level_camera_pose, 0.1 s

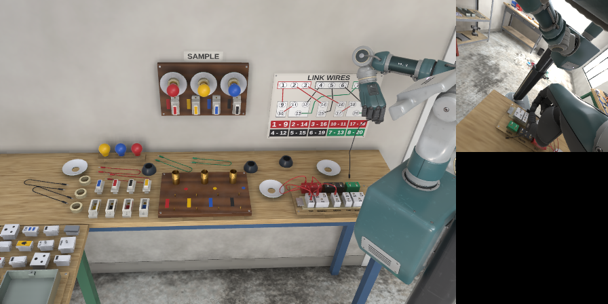R 529 766 1142, 13 99 -3, 10 -4 -99, 0, tips 17 39 106, 19 52 108, 6 45 62, -11 43 56, -22 42 51. Base. Camera 1916, 2 63 78, 100 -3 0
R632691535513599497510496401000t500500500i500500500m500500500r500500500l500500500 B500500500

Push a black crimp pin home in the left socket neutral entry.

R619688541514599500517497402000t505525480i506475479m500499501
